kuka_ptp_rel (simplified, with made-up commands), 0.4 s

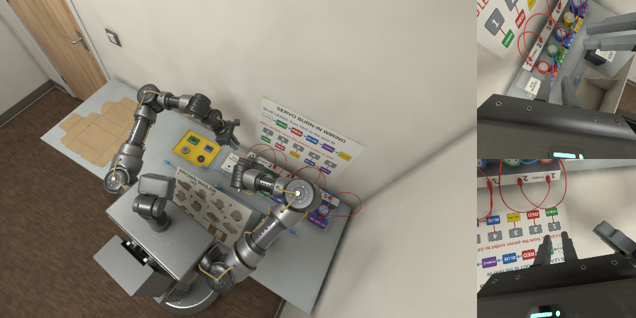R joints 125 14 -109 132 -68 -36 9, 535 -51 359, 77 28 -57, -34 94 0, 21. L joints 102 30 -78 107 -69 7 106, 544 57 351, 22 -53 -82, -93 -38 -1, 21. Torso joints 756. Base. Camera 1 -299 1404, 41 25 -88, 62 -78 6

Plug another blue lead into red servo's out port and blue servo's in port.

R: PTP_REL {A1 -0.12, A2 0.44, A3 0.00, A4 0.09, A5 0.14, A6 -0.08, A7 -0.39}
L: PTP_REL {A1 0.02, A2 -0.21, A3 -0.06, A4 -0.21, A5 -0.02, A6 -0.02, A7 -0.02}
SET_base({forward 0.0, left 0.0, turn_left 7.38})
